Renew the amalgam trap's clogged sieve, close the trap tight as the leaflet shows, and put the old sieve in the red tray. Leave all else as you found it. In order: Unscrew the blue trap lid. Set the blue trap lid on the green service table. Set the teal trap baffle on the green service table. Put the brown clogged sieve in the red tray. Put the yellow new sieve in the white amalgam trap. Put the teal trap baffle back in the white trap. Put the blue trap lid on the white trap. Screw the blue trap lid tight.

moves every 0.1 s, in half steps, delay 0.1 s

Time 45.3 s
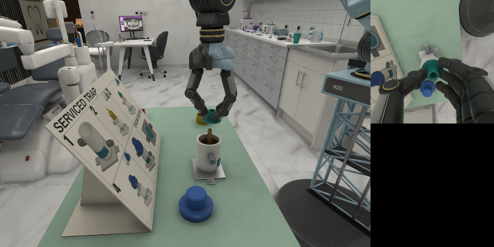C527 R517559393503600500598497479023t500478676i530520678m500524679r470519678e592433458

R522518596
R518542584t500501499
R514566569
R511586548
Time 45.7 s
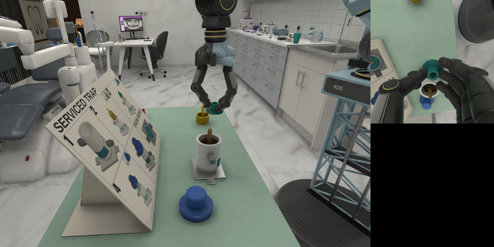C527 R521562412503600499598497479023t500477677i530521678m500524679r470520678e598430467

R509594534e462536521
R505600521500500500500t500503499i500499500m500496499r500499500e453542513
R504598513t500504499m500495499
R501586504t500505499
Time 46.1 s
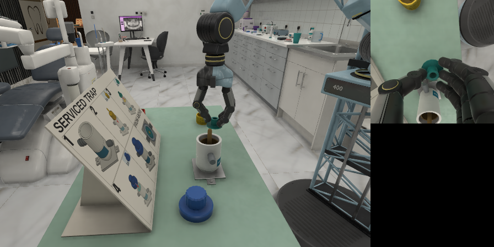C527 R523584420504600499598496479023t500477676i530521678m500524679r470520678e589439471

R502566500t500504499
R502544500m500496499
R502528500t500502500
R500512500
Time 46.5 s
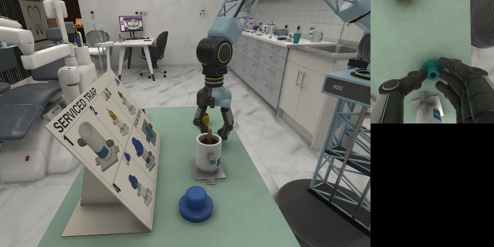C527 R523596421504600499598496479022t500478676i530520678m500524679r470519678e584444470

R500504498t500501500i500501500m500497499
hold
Rr500501500
Rm500498499
Rt500501500m500499500r500501500
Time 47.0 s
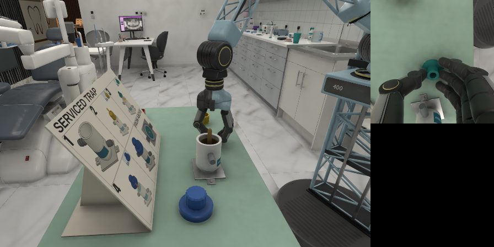C527 R523597420503600499598497479023t500478676i530521678m500524679r470520678e583444470

R500502500500498500500t500499500m500501500
hold
Rt500498500i500501500m500501500r500501500
Ri500502500m500501500r500502500
R500494500t500497500i500504500m500503500r500504500
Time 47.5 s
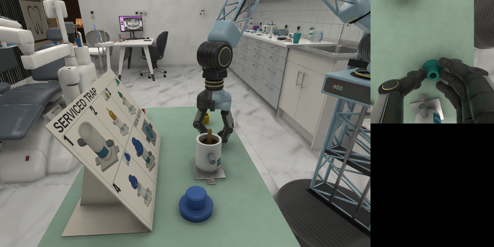C527 R523598420503600499598496480026t500476677i530521678m500525679r470521678e583444470

R500470500t500496500m500503500r500504500
R500442500500502500500i500502500m500501499
R499416496t500498499m500499499
R496406487m500498499
